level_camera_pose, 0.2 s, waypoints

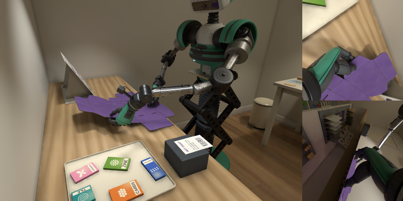R -35 463 1047, -80 39 -45, 48 -2 -88, 96, tips 14 -13 122, 17 106 123, 4 106 125, -13 107 122, -28 103 103. L -184 410 764, -66 34 67, 22 -77 60, 2, tips 15 -40 124, 25 -59 126, 6 -55 125, -10 -42 56, -22 -42 51. Base. Camera 475, 0 39 92, 100 -1 0
R491616512420539455548498412096t500500500i500500500m500500500r500500500l500500500 L454603441434534567522423560002t500500500i500500500m500500500r500500500l500500500 B500500500

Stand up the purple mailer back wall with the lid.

R491617512419540456548500412096t504502501i507500501m499500501l500501500 L455600443435535567523425562006t499502500i500498500m500500499l501500500
